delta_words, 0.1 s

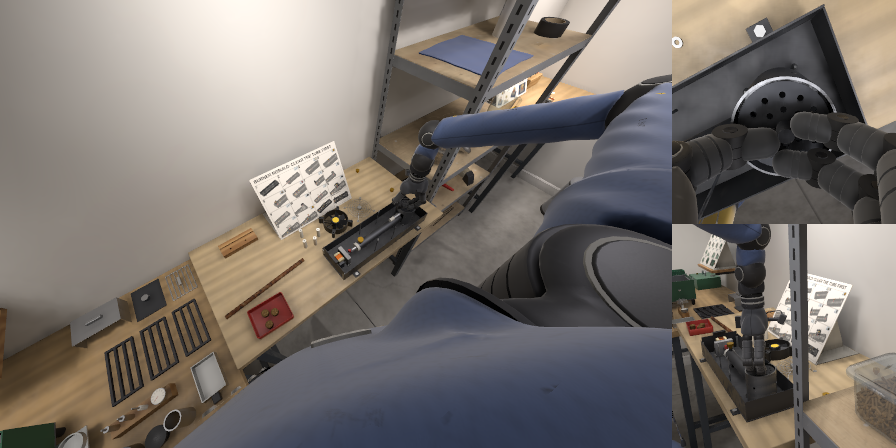R 320 792 648, 5 100 2, 99 -5 13, 0, tips 0 -15 159, 15 14 161, -15 2 156. Base. Head -24 55. Camera 1731, 0 82 57, 100 0 0

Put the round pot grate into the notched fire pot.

R right 0 open 6t500496499i500504500m500504500 B500500500
